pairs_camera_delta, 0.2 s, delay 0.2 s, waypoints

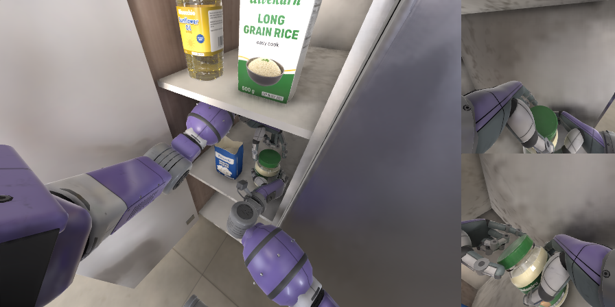R 127 62 575, -2 -46 89, 100 -2 2, 74, tips 15 2 124, 20 91 125, 4 91 125, -12 91 121. L 128 7 525, 8 98 18, -99 9 -5, 55, tips 16 1 124, 15 -93 126, 6 -44 65, -10 -42 58. Camera 507, 0 -70 -71

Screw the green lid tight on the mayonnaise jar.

R: position x=+1 y=+0 z=+0 rotation rx=-0.2 ry=+0.3 rz=+0.2 grip=-14 thumb thumb_x=+3 thumb_y=+50 thumb_z=-9 index index_x=+0 index_y=-29 index_z=-3 middle middle_x=+0 middle_y=-13 middle_z=-1 ring ring_x=-1 ring_y=-8 ring_z=+1 | L: position x=-2 y=+0 z=+0 rotation rx=+1.7 ry=-19.9 rz=-22.3 grip=+2 thumb thumb_x=-1 thumb_y=+1 thumb_z=+0 index index_x=+0 index_y=-2 index_z=+0 middle middle_x=+0 middle_y=+0 middle_z=+8 ring ring_x=+0 ring_y=+1 ring_z=+7
